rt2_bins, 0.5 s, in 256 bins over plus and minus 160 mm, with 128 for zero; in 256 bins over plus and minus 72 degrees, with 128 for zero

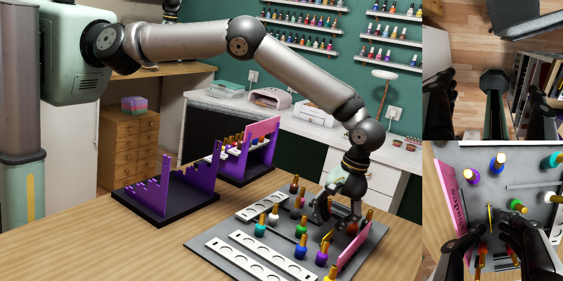R 265 -835 938, 1 9 -100, 2 100 9, 20, tips 0 -20 145, 23 18 147, 0 18 147, -23 18 147. L 585 79 1158, 0 0 -100, 0 -100 0, 126, tips 0 76 145, 23 -74 147, 0 -74 147, -23 -74 147. Base. Camera -587 -1037 1397, 77 54 -34, 61 -78 14

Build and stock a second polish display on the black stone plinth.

0 128 127 109 127 128 128 213 128 128 128 128 128 128 128 128 128 128 128 128 128 128 128 128 128 128 0 128 128 128 128 128 128 128 128 128 128 128 128 128 128 128
